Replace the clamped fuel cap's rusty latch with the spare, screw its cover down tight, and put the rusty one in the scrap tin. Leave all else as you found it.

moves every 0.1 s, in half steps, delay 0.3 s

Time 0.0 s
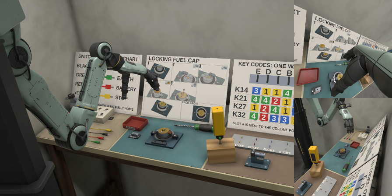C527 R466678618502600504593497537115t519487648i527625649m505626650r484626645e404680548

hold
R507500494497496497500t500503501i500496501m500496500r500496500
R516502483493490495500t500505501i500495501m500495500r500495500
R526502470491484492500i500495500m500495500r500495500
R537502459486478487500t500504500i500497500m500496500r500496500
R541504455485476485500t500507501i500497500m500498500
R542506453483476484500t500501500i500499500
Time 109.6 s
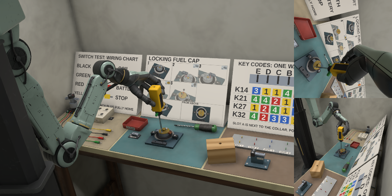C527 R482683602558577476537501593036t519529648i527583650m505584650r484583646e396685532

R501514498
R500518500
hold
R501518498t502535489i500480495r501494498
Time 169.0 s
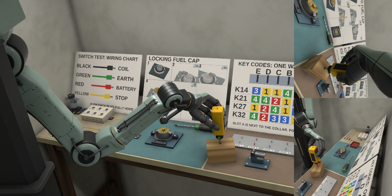C527 R538693558563577488519500598036t520529648i527584650m505584650r484583646e422679523

hold
R500478500
R500454500
R502426501
R496410505
R479412517501502498500
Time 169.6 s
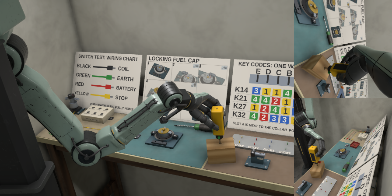C527 R538692558563577487519501598036t521529648i527584650m505583649r484582646e422679523

R460430533500504500500
R441452546500506500500t500534488m500492497
R429470559500508500500
R423482563500508500500
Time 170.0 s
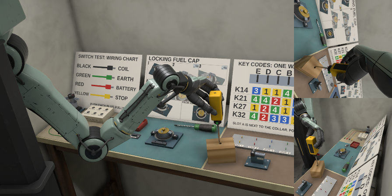C527 R536675560563577487519500598036t521529649i527584650m505583649r484582645e428676525

R421486562500508500500
R424490561500508500500t498534489
R423498563500508500500
R423508563499506502500
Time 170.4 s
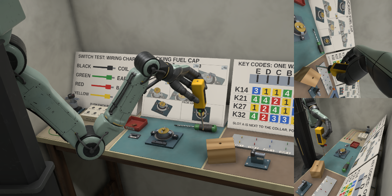C527 R521667571562577484525501597036t522529648i527584650m505583649r484581645e422678530

R424514561499506502500
R425522559500506500500
R427526558500506500500
R431528555500506500500
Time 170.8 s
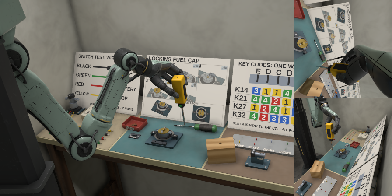C527 R506667583561576480530501595036t521529649i526584650m505583649r484581645e412681535

R437528549500506500500
R457528534
R478528517
R491518505t497534489i501480495m501492498
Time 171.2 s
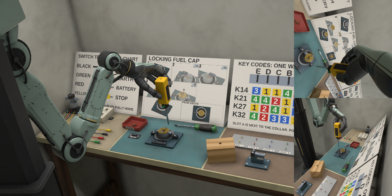C527 R490672596560577477535501594036t521529649i526584650m505583649r484581645e402683536

hold
R500498500
hold
hold
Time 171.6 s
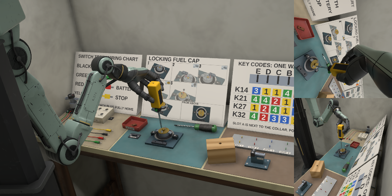C527 R482679602560576475537501593036t521529649i527584650m505583649r484582645e397685534

hold
hold
R500506500
R500512500501502498500
R498508499
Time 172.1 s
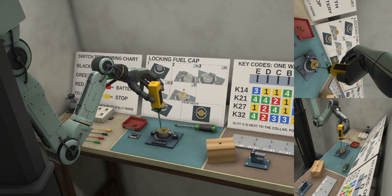C527 R482679602559577475537501593036t520528649i528583650m506583650r484583646e397684534

R498502499
hold
hold
hold
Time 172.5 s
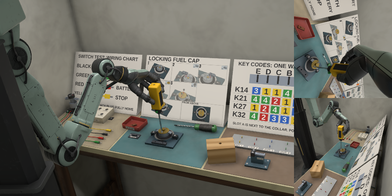C527 R482681602560576475538501593036t520528649i528583650m506583650r484583646e396685533

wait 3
R500498500502500501500t499535488
R500504500
R500510500
R498508499
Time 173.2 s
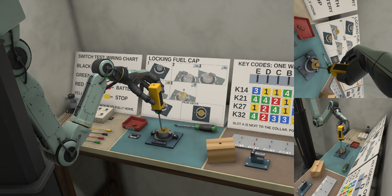C527 R482681602560576475538501593036t520528649i528583650m506583650r484583646e396685533

R498504499
hold
R500506500
hold
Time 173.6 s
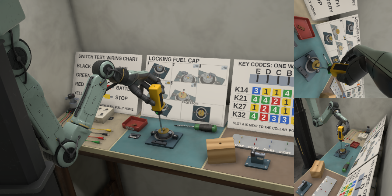C527 R482682602559577476538500593036t519528649i528583650m506583650r484583646e396685532

R500508500
R500512500t501535489
R499516497
hold
hold
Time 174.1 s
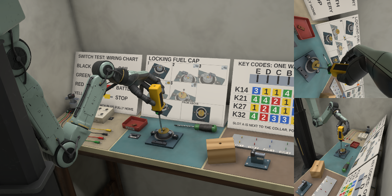C527 R482682602560576476538499593036t518528649i528583650m506584650r484583646e396685532

hold
Rt503535489
hold
R501514498
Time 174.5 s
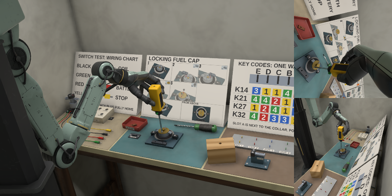C527 R482683602560576476537499593036t518528649i528583650m506583650r484583646e395685531

hold
hold
R503514499
hold
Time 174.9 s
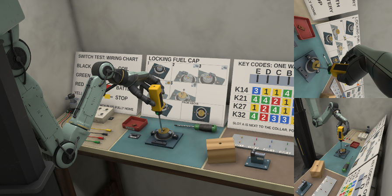C527 R482683602560576476537499593036t518528649i528583650m506583650r484583646e395685531

R501514498t504535488i499482495m500492498
hold
R501514498
hold
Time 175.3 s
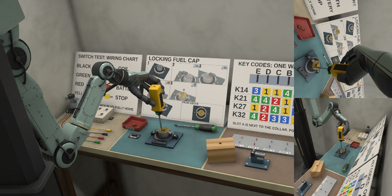C527 R482683602560576476537499593036t518528649i528583650m505583650r484583646e395685531

hold
R503514499
hold
R500514500
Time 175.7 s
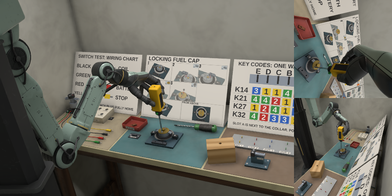C527 R482683602560576476537499593036t519528648i527583650m505584650r484583646e395685531

hold
R501514498
hold
R503514499
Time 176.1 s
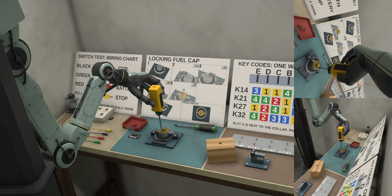C527 R482683602560576476538499593036t518528648i527583650m505584650r484583646e395685531

R503514499t505535489
hold
R501514498
hold
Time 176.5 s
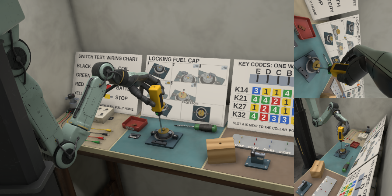C527 R482683602560576476537499593036t518528648i527583650m505584650r484583646e395685531

hold
hold
hold
R502512496t511538488i499487497m500493499
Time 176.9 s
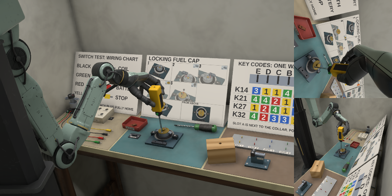C527 R482684602560576476537499593036t518528649i527582650m505583650r484583646e395685531

hold
hold
hold
Rt512538488
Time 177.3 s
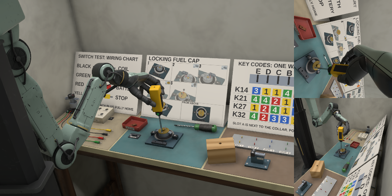C527 R482684602561576478536499593036t515526649i527580649m505583649r484584646e394685531

hold
R502514496t513538487
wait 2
R502506496497500501500
R502500496497492501500t514538487i499486496m499494499r500492498
R500498496499486502500
R500496496500484500500
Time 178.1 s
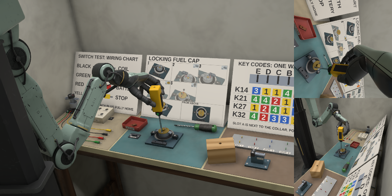C527 R482684602561576478535499594036t516526649i527580649m505583649r484584646e394685530

R499496497500492500500
Ri500482495m500493498
R502498501503502499500
hold
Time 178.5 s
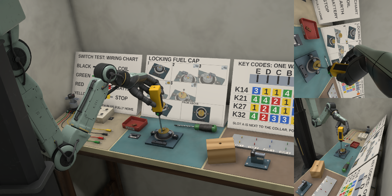C527 R482683601563576485523501597036t521528649i527583650m504584650r483583646e394686529

R500498500t507536488r501493498
hold
R500498500503494499500
R499496497503484499500
R499496497503480499500
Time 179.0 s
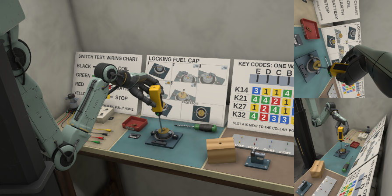C527 R482683601562577485523501597036t521528649i528583650m504583650r483582646e395686529

R499498497503482499500
R498496499503488499500t504535488i499480495r500493498
R500494500
R501490503
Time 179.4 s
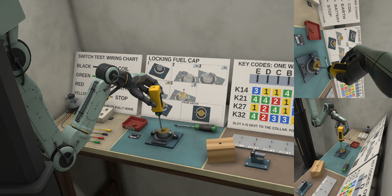C527 R482683601563577490515501599036t523529649i528584650m504583650r484582646e395686528

R499488502t502534489i499479494m501492498
hold
R500496500
Rt500534489r501493498
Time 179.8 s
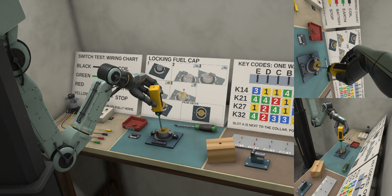C527 R482682601564577495508501600036t524529648i528585650m504583650r483581645e395686527

hold
R500496500t499534489
R501486503501504498500
R505474509501510498500
R509476519500518500500t497534489
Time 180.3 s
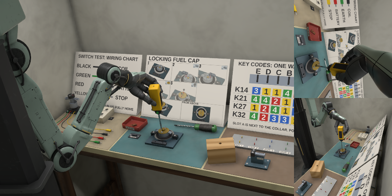C527 R482681601564577495508500600035t524529648i527585650m505583650r484580645e395686528

R512484527500524500500
R513488530500528500500
R510490526500526500500
R507500518501518498500
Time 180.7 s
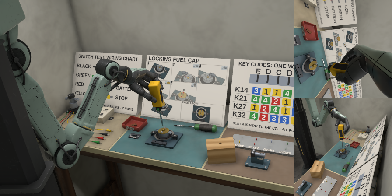C527 R483678603564577490515500599035t524529649i527585650m505583650r484580645e398685531

R502512510501508498500t496534488
R500510504500502500500
R500502500
hold
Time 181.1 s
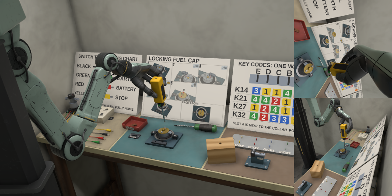C527 R485677608561577479533500594036t523529649i527584650m505583650r484580645e401683538

hold
hold
hold
Rt496534488
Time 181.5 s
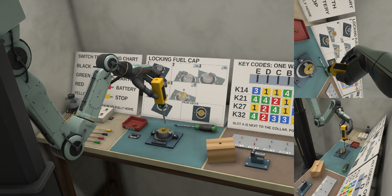C527 R486678609560577478534500594036t522529648i527584650m505583650r484581646e401683538

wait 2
R500508500499500502500
R500514500498500504500t495534488
R500510500
hold
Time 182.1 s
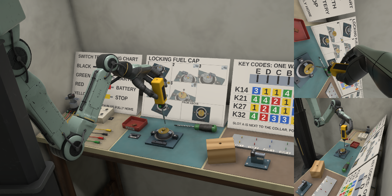C527 R486678608560577478534500594036t522529648i527584650m505583650r484581646e401683538

hold
hold
hold
hold
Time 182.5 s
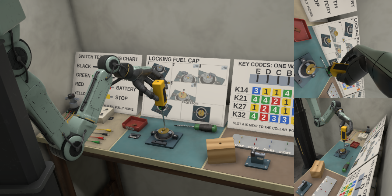C527 R486681608559577478534501594036t520529648i527584650m505583650r483582646e401683538

hold
R498498499501500498500
R496500500
R497506501
R500512500
R500510500
R498504499
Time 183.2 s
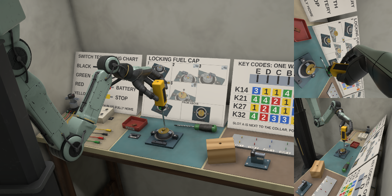C527 R485681608560577478534501594036t520529648i527584650m505583650r483582646e400683538

R498504499
hold
R500506500
hold
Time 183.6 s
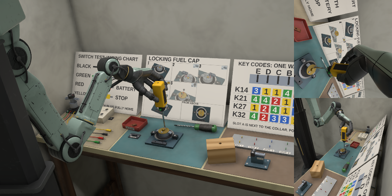C527 R485682609560577478534500594036t519529648i527583650m505583650r483582646e400684537

R501510498
R501514498
R499514497
hold
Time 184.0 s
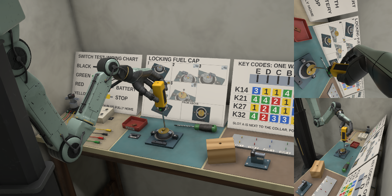C527 R485683609560577478534500594036t519528648i527583650m505583650r483583646e399684537

R501514498
hold
Rt500534489i500482495m501492497r502491497
hold
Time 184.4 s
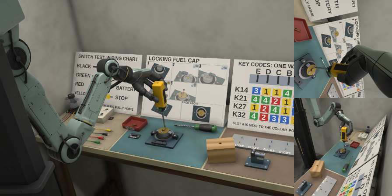C527 R485683609561577479534499594036t518528648i527583650m505583650r483583646e399684536

hold
hold
R501514498t501534489r501492497
hold
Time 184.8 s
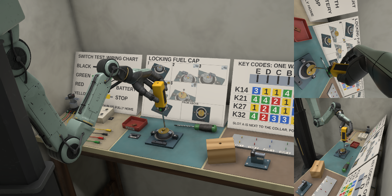C527 R485683609561577479534499594036t517528648i527583650m505584650r484583645e399684536

hold
Rr501493498
hold
R501514498
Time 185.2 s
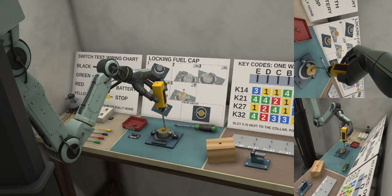C527 R485683609561577479534499594036t517528648i527583650m505584649r484584645e399684536

hold
Rt502534489r501493498
hold
R503514497
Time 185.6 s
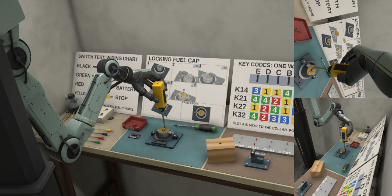C527 R485683609561577479534499594036t517528648i527583650m505584649r484584645e399684536

hold
R501514498
R501514498t503534489
hold
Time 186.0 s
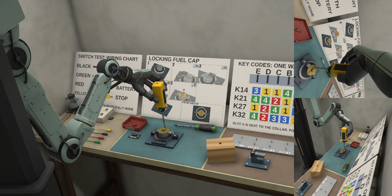C527 R485683609561577479534499594036t517528648i527583650m505584649r484584645e399684536

hold
hold
R501516498
Rt504535489r501494498
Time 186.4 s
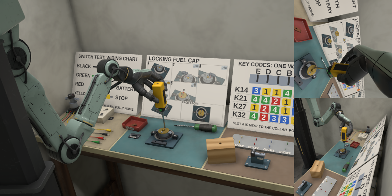C527 R485684609560577479534499594036t518528648i527583650m505584649r484584645e399684536

hold
hold
Rt509537488i499486496r500494499
Rt511537488i499487497m500493499
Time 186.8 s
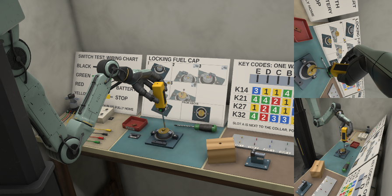C527 R485684609561577479534499594036t516528648i527582650m505584649r484585645e398684536

Rt512538488
hold
hold
R502514496t513538488
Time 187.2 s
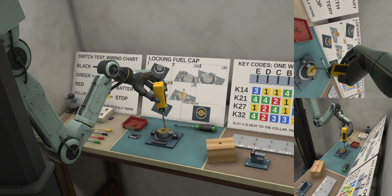C527 R485684609561577480532499595036t513526649i527580649m505583648r484585644e398684535

hold
Rt514538488
hold
Rt515539487
hold
hold
hold
Rt516539487
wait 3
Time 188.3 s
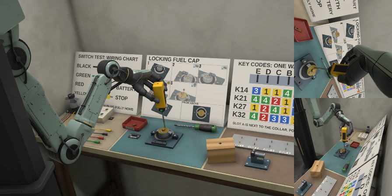C527 R485684609561577480532499595036t515526649i527580649m505583649r484585644e398684535

R502508496497500501500t517539486m499493499
R502500494497494501500
R501498494499488502500
R501498494499486502500
R500498496500492500500t514537487i499483495
hold
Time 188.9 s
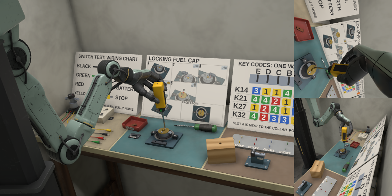C527 R485684609562577482528500596036t518527649i528581649m505584649r484584644e399684535

hold
R500498500502496501500t511536488i499481495m500492498r500495499
R499498497502486501500
R499498497503482499500
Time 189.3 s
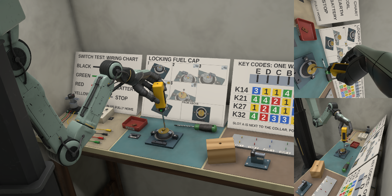C527 R485683608563577487519501598036t521529648i528583650m504584649r484584645e399684533

R499498497503482499500t508535488i499480494r500495499
R500498500503488499500
R499496502t505533489i499478494
R499492502
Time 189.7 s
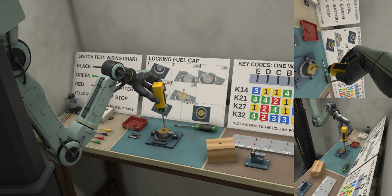C527 R485683608563577493509501600036t524530648i528585650m504584650r484583645e399685532

R501488503t503533489r500495499
hold
hold
Rt500533489i500477493m501492497r501496499
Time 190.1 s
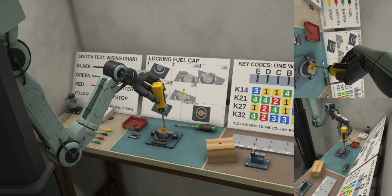C527 R485683607564577496504502600035t525530648i527585650m504584650r484582645e400685532

hold
R501496498
R509480489t497533489
R520464478
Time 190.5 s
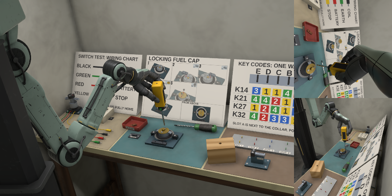C527 R485682608564577497504500600035t527530648i527585650m504583650r483579645e400684532

R542458459
R559456443t496533489
R568458433
R571460432
